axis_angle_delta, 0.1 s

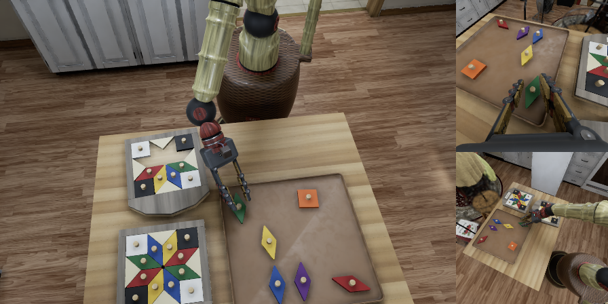R 707 -15 67, 56 43 -70, 61 -79 0, 40. Base. Camera 1160 16 1025, -54 -7 -84, -11 99 -1

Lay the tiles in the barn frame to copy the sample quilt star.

position: 0.0 0.0 -0.3
base: 0.0 0.0 0.0
